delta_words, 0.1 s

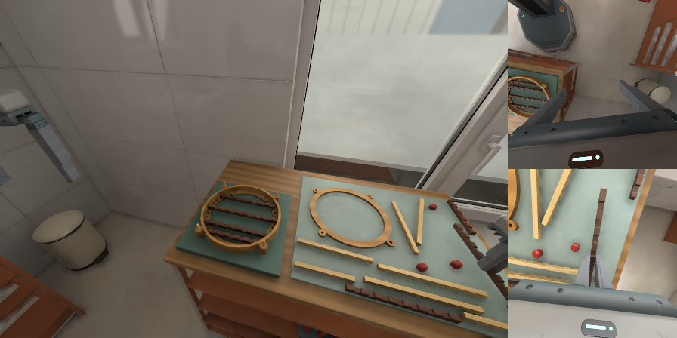R 632 504 249, 1 100 0, 97 -1 -24, 11. L -453 240 303, 0 100 0, -100 0 -7, 128. Base. Camera 560, 0 59 81, 100 0 0

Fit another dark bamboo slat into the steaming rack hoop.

R left 69 up 5 away 23 ccw 8 tipleft 1 close 11 L right 0 tipaway 0 B500500500
